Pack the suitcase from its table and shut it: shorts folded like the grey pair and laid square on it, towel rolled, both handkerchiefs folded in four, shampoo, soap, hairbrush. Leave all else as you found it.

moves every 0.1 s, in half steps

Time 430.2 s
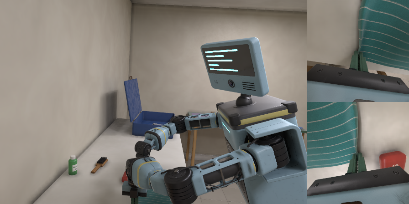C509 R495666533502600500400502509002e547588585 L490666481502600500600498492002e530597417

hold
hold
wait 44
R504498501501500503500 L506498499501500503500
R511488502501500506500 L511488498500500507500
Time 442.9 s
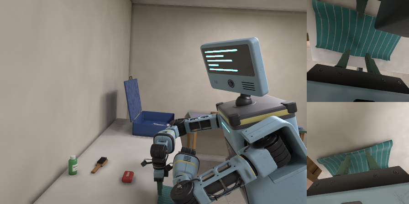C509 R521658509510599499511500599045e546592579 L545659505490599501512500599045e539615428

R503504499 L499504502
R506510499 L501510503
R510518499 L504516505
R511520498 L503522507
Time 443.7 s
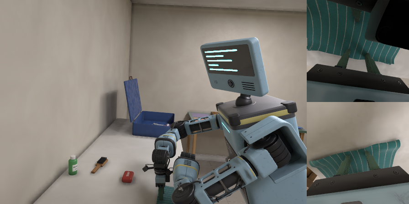C509 R523665509510599499511500599045e547595579 L545666506490599501512500599045e541617428

R500508500 L501508498
R500506500
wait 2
R500506500500500500490 L501508498500500500490
R500506500500500500490 L501508498500500500490
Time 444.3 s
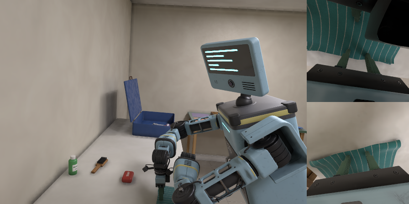C509 R523666508510600499511500599045e547596579 L545666506489599502512499599045e541617428

R500506500501500498490 L501508498498500499490
R499506502501500498490 L498508499498500499490
R501506503500500500490 L498508499500500500490
R501506503500500500496 L499508497500500500496
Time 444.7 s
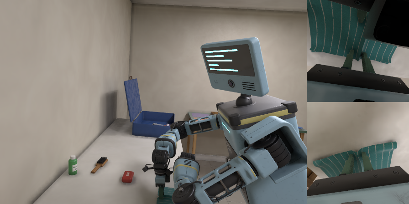C509 R523666508510600499511500599025e547596578 L545666506490599502512499599026e541617428

hold
hold
hold
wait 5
R500506500501500498490 L500508500498500499490
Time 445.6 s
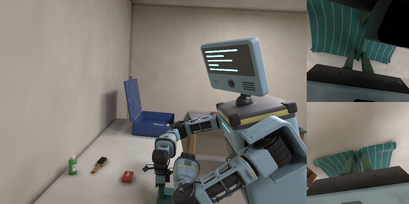C509 R523666508510600499511500599023e547596579 L545666506490599502512499599022e541617428

R500506500501500498490 L500508500498500499490
R501506503500500500491 L499508497500500500493
R501506503500500500494 L499508497499500502494
R499506502500500500495
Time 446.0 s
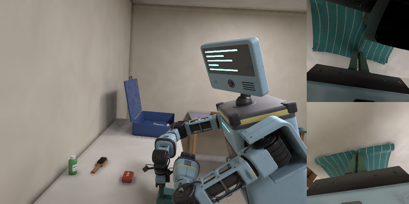C509 R523666508510599499511500599005e547596579 L545666506490599502512500599005e541617428

hold
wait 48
R499504502 L499506497
R499494502 L499494497
R499478502 L499480497e493488500
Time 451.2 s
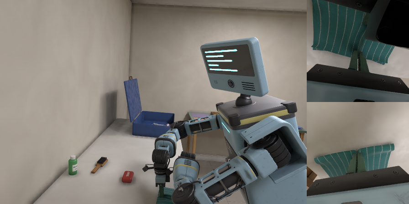C509 R523665508510599499511500599002e547596579 L545665506489599501512500599005e541617428

R497458501 L500460500e486480503
R498446499 L502446501e482476505
R500442500 L502442501501500498500e474460507
R497440501 L500440500e464438507
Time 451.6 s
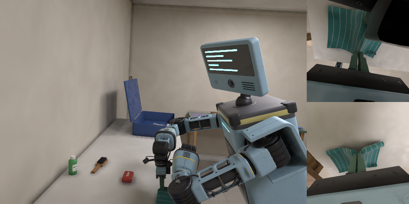C509 R523653509510600499511500599002e546590580 L545653506489599502512500599005e536611429

R497442501 L500442500e461426508
R497442501 L501442503e466426508
R497440501 L501440503e473434508
R496442499 L500440500e476434508
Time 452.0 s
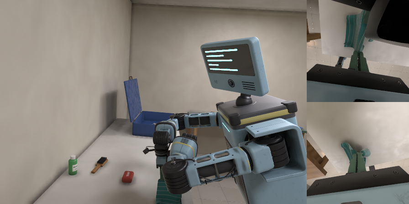C509 R522640509510600499511500599002e545583581 L545640506489599501512500599005e529596431

R496444499 L500442500e481446507
R496440499 L497442501e485444504
R494440501500502500500 L497442501e486436503
R493440500 L497442501e491446503
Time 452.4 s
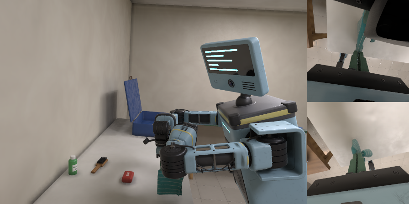C509 R522627509510599499512500599002e544577582 L544627506489599501512500599005e525582432

R494444501 L497444501e492454504
R493440500 L496442502e492438502
R493442500 L496442502e494442501
R493440500500500500500 L494440501e498452499
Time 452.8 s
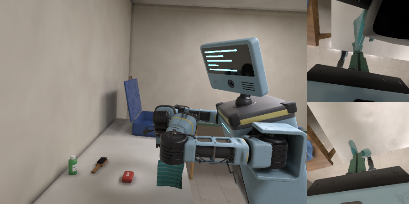C509 R521616509510599499512500599002e543570581 L543616506489599501512500599005e524570432

R493442500 L494442501e501442498
R492440502 L494442501e502438497
R492442502e501450496 L494442501e504452498
R493444500e502444497 L494446501
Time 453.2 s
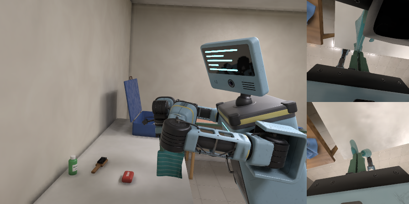C509 R519601509510599499512500599002e543562580 L542602506490599501512500599005e524558432

R493452500 L494454501
R494468501 L496468499e503472495
R494482501 L497482501e503474495
hold
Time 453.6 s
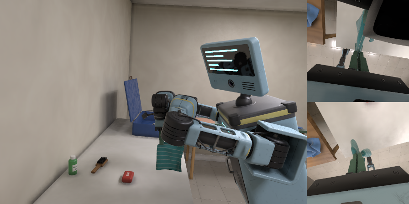C509 R519595509510599499512500599002e543556579 L541596506490599501512500599005e525552432

R500502500
hold
hold
hold
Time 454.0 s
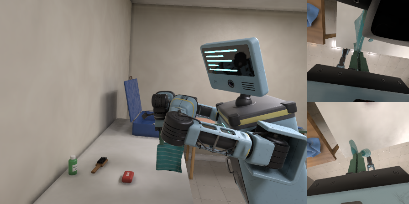C509 R519595509510599499512500599002e543556579 L541596506490599501512500599005e525552432

hold
hold
hold
hold
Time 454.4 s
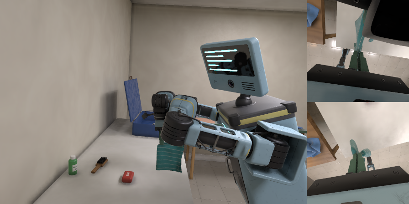C509 R519595509510599499512500599002e543556579 L541596506490599501512500599005e525552432

hold
hold
hold
hold
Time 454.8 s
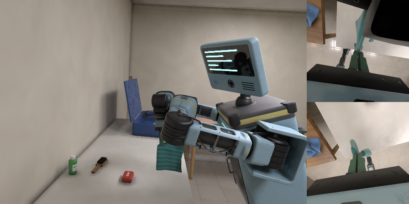C509 R519595509510599499512500599002e543556579 L541596506490599501512500599005e525552432

hold
R497496508e504490508 L499496509
R495490518e509482516 L497490519
R492486530e514474526 L494486530
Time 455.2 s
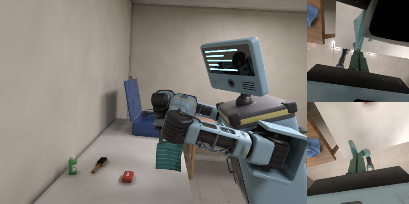C509 R518594512510599499512500599002e544554581 L540594509490599501512500599005e525551434

R490484539e513480528 L492484538
R488482543e513490531 L490482539
R489480541 L492480540
R492484533 L492484533
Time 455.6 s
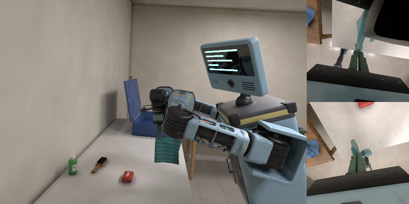C509 R516590520510599499512500599002e547551587 L538590518490599501512501599005e526549442

R494490523 L494490523
R497494512 L498494511
R498498503
hold
hold
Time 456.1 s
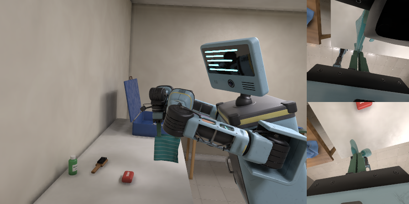C509 R515589523510599499512500599002e548550589 L538589520490599501512501599005e527548444

L502500501
hold
hold
B500498500
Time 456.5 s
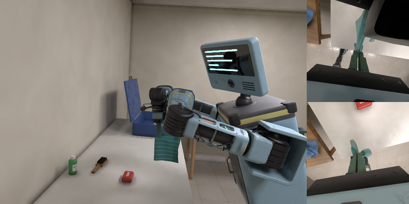C509 R515589523510599499512500599002e548550589 L538589520489599501512501599005e527548445

B500497500
B500496500
B500495500
B501494500
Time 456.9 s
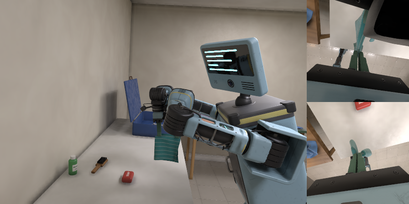C509 R516589525510599499512500599002e548550590 L538589522489599501512500599005e527548446

B501493500
B501491500
B500490500
B500490500
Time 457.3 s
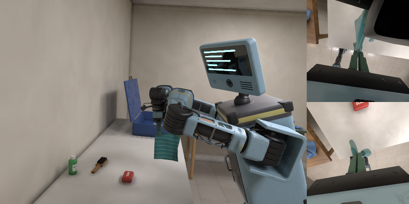C509 R516589529510599499512500599002e548550594 L538589526489599501512500599005e527548450

B501489500
B501488500
B501486500
B501485500
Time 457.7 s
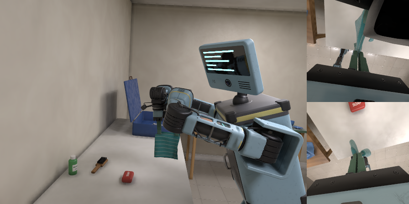C509 R516589534510599499512500599002e548550599 L538589531489599501512500599005e528548455

B501485500
B501484500
B501483500
B501481500
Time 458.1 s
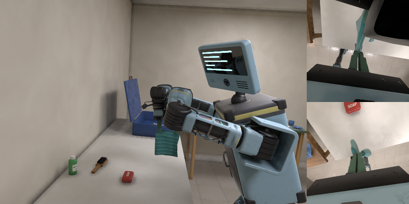C509 R516589540510599499512500599002e549550607 L539589538489599501512500599005e528548462

B501480500
B501479500
B501479500
B501478500
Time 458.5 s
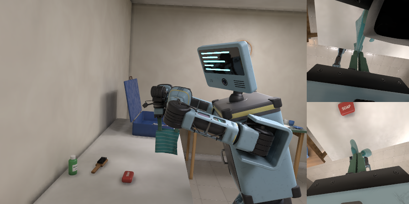C509 R517589550510599499512500599002e549550616 L540589547489599501512501599005e529548471

B502477500
B502476499
B502475499
B501474500
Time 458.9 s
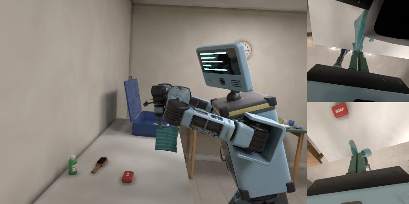C509 R518589562510599499512500599002e550550626 L540589559489599501512500599005e529548482

B501473500
B502473500
B502472500
B502471500
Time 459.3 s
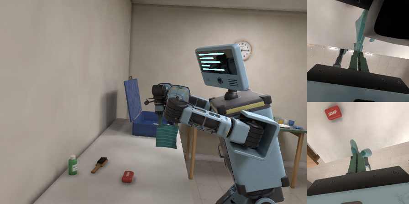C509 R518589574510599499512500599002e551550638 L541589571489599501512500599005e530548494

B502470500
B502470500
B502469500
B502468500
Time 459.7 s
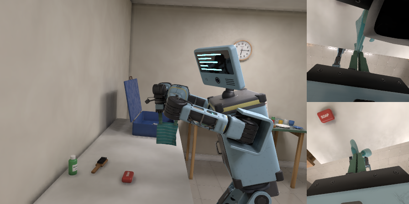C509 R519589587510599499512500599002e551550652 L542589584489599501512500599005e531548507

B502467500
B502467500
B502466500
B502466500
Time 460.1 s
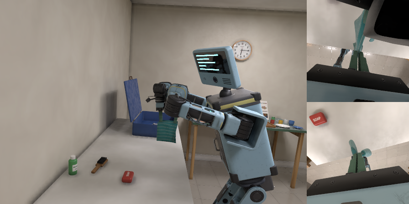C509 R520589602510599499512500599002e552550666 L543589599489599501512500599005e532548522

B502465500
B502464500
B502464500
B502464499
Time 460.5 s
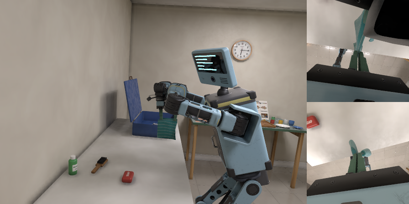C509 R521589618510599499512500599002e553550682 L544589615489599501512501599005e533548538

B502463499
B502462500
B503462500
B503462500
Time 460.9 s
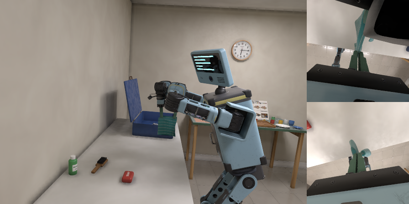C509 R522589635510599499512500599002e554550698 L545589632489599501512501599005e533548554

B502461500
B502460500
B502460500
B503460500
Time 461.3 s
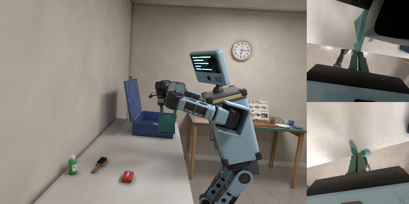C509 R524589652510599499512500599002e556550716 L546589649489599501512500599005e535548572

B503460500
B502460500
B502460500
L503500499 B502459500
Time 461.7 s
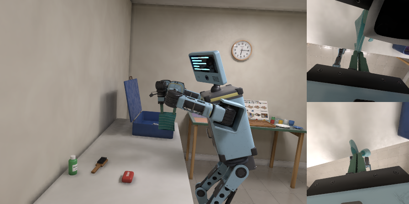C509 R525589670510599499512500599002e557550734 L547589667489599501512500599005e536548590

B503460499
B503459499
B503459500
B502459500
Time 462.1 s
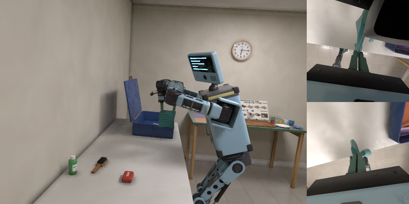C509 R526589688510599499512500599002e558550752 L548589685489599501512501599005e537548608

B502459500
B502458500
B503458500
B503459500
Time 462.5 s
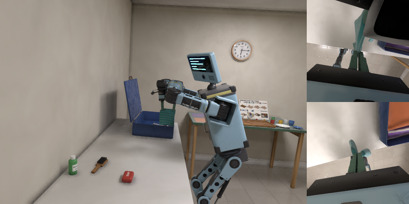C509 R527589707510599499512500599002e559550770 L549589704489599501512501599005e538548626

B503459500
B502459500
B502459500
B502459500
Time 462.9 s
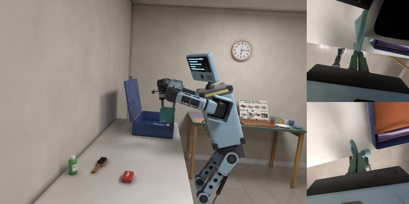C509 R528589725510599499512500599002e560550788 L551589722489599501512500599005e539548644

B503459500
B503460499
B503460499
B502460500
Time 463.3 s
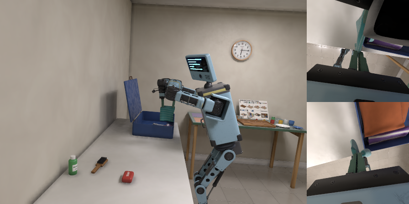C509 R529589743510599499512500599002e562550806 L552589740489599501512501599005e540548662

B502460500
B502460500
B503461500
B503462500
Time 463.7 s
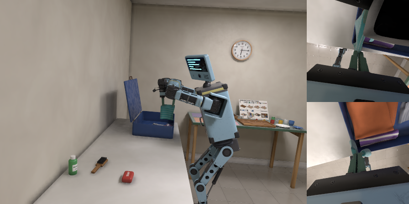C509 R530589760510599499512500599002e563550824 L553589757489599501512501599005e541548680

B502462500
B502461500
B502462500
B502463500
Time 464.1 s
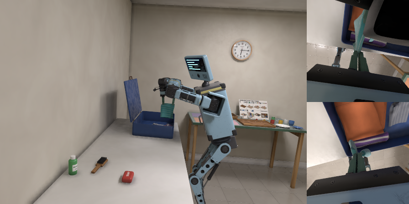C509 R532589777510599499512500599002e564550840 L554589774489599501512501599005e543548696

B502464500
B503464500
B503464500
B502465499
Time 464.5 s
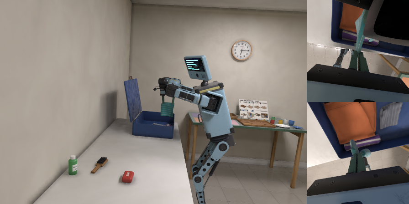C509 R532589792510599499512500599002e565550856 L555589790489599501512500599005e543548712

B502465499
B502466500
B502467500
B502468500
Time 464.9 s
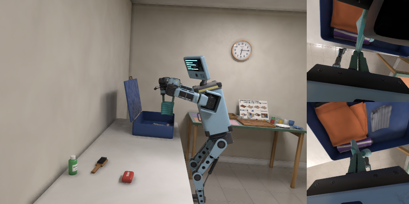C509 R534589807510599499513500599002e566550871 L556589804489599501513501599005e544548727

B502468500
B502469500
B502470500
B502470500
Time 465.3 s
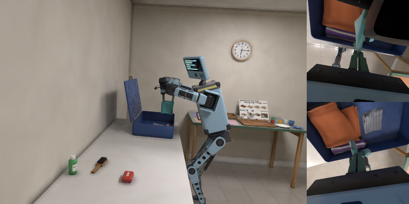C509 R534589821510599499513500599002e567550885 L557589818489599501513501599005e545548741

B501471500
B501472500
B502473500
B502473500
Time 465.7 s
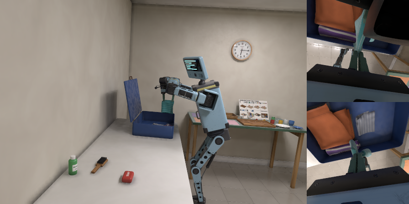C509 R535589833510599499513500599002e568550898 L558589830489599501513501599005e546548754

B502475500
B501475500
B501476500
B501477500
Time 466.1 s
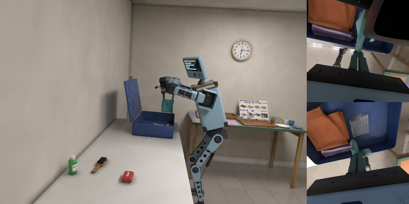C509 R536589844510599499513500599002e569550909 L559589841489599501513501599005e547548765

B502478500
B502479500
B501480500
B501480500
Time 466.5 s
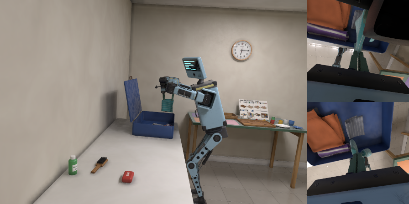C509 R537589853510599499513500599002e569550918 L559590850490599501513501599005e548548774

B501481500
B501483499
B501484499
B501485500
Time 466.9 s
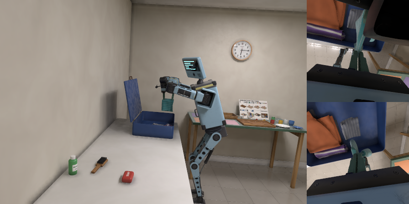C509 R537589861510599499513500599002e570550926 L560589858489599501513501599005e548548782

B501486501
B501486500
B501487500
B501489500
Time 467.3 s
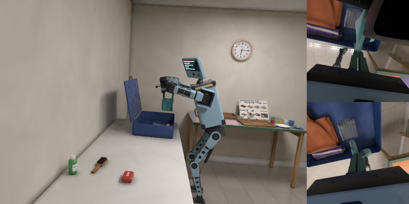C509 R538589867510599499513500599002e570550932 L560589864489599501513501599005e548548788

B500490500
B500491500
B500492500
B501493500
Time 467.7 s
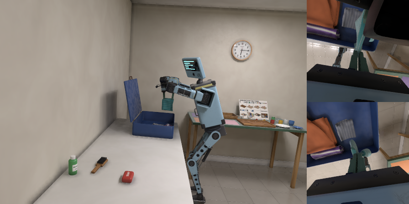C509 R538589871510599499513500599002e571550936 L561589868489599501513501599005e549548792

B501494500
B500495500
B500496500
B500497500
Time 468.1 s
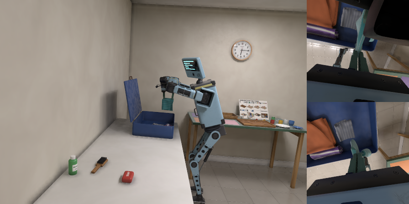C509 R538589873510599499513500599002e571550938 L561589870489599501513501599005e549548794

hold
hold
hold
hold
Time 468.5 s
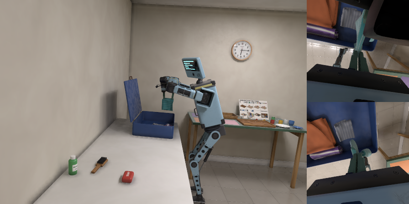C509 R538589873510599499513500599002e571550938 L561589870489599501513500599005e549548795

hold
hold
R500500500 L500500500
hold
